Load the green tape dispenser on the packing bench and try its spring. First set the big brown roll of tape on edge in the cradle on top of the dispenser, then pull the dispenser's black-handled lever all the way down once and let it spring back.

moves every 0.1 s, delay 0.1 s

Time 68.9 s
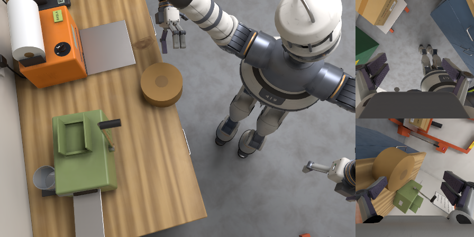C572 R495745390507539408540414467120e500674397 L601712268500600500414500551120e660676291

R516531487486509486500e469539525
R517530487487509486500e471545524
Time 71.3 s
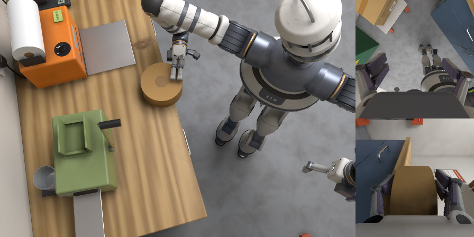C572 R498769370491500400500400500092e481707414 L601712268500600500414500551120e660676291

R500500500500500500460
R500501500500500500460
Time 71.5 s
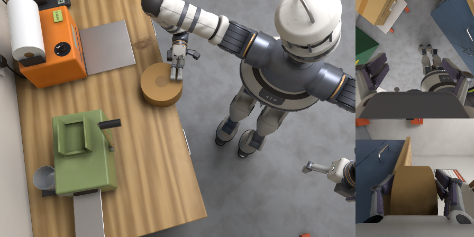C572 R498769370490500400500400500092e481707414 L601712268500600500414500551120e660676291

R500500500
R500500500500500500460
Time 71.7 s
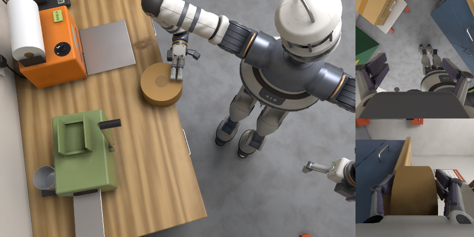C572 R498769370490500400500400500089e481707414 L601712268500600500414500551120e660676291

R500500500500500500460
R500499500500500499490
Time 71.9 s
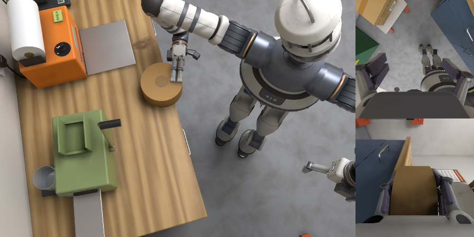C572 R498769370491501400500400499070e481707413 L601712267500600500414500551120e660676291

R500499500500500499490
R500500500499500500490
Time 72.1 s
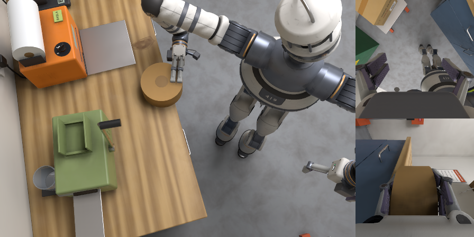C572 R498769370491501400500400499070e481706413 L601712268500600500414500551120e660676291

hold
hold
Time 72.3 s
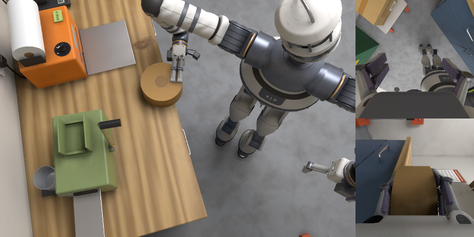C572 R498769370491501400500400499070e481707413 L601712267500600500414500551120e660676291

hold
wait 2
R499496499500500497500
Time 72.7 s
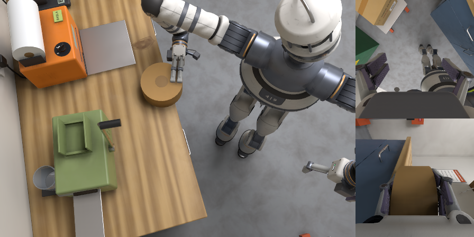C572 R498769370490501400500400499070e481707413 L601712268500600500414500551120e660676291

R498491499502500493500
R495485498504500488500
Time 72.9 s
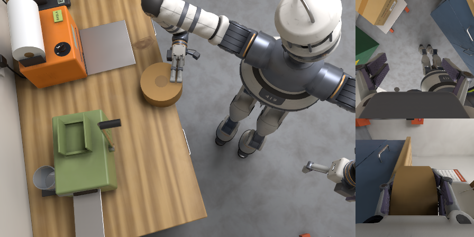C572 R498768370490501400498400499070e481706413 L601712268500600500414500551120e660676291

R493480497505500484500
R491478497505500482500
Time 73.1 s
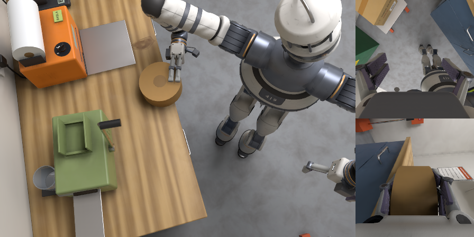C572 R497765370491506401489401495070e482702409 L601712268500600500414500551120e660676291

R490478496505500482500
R489480496504500482500e515472474
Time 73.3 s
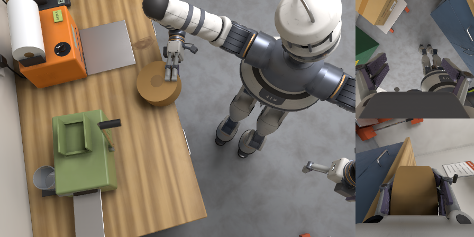C572 R495761369492512401476403490070e484695402 L601712267500600500414500551120e660676291

R487480495504500482500e519471480
R486481495505501482500
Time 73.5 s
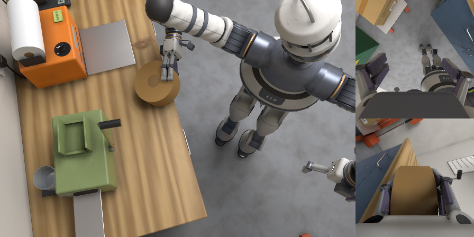C572 R492757368494517402464408487070e487689395 L601712268500600500414500551120e660676291

R485481495505501483500
R484482494505501483500e518483481
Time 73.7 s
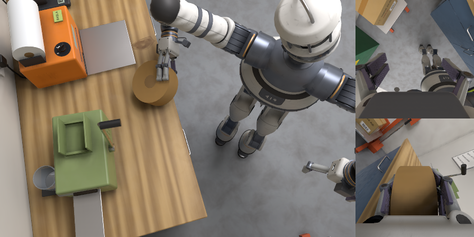C572 R489754367496522402452414483070e491684391 L601712267500600500414500551120e660676291

R483484494504501483500e517484490
R482485494504501482500e515486490
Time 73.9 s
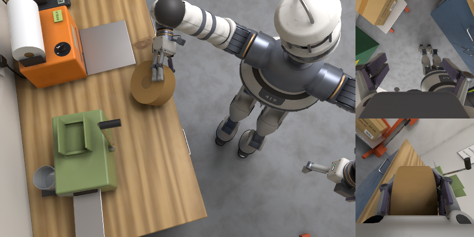C572 R486750366499526403442421479070e494681385 L601712268500600500414500551120e660676291

R481486494505501483500e511493488
R480486493506501483500e511493491
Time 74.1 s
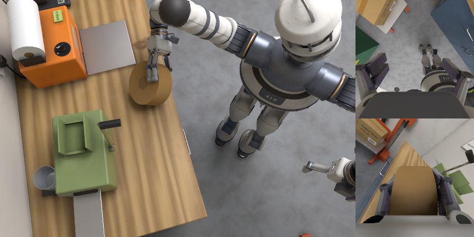C572 R483748365503529404432430477070e497678383 L601712268500600500414500551120e660676291

R479485493504501484500e509492499
R476479493501503486500e508492503
